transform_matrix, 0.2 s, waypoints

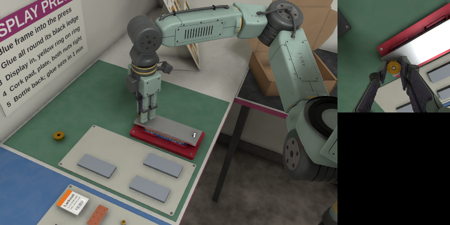R 663 69 62, 0 0 -100, -97 22 0, 27. Base. Camera 222 516 661, 45 -57 -69, -75 -66 6
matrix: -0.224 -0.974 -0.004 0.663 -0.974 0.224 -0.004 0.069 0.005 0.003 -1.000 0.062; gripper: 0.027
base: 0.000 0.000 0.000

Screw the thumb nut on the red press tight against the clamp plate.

matrix: -0.672 -0.741 0.003 0.665 -0.741 0.672 0.000 0.070 -0.002 -0.002 -1.000 0.062; gripper: 0.023
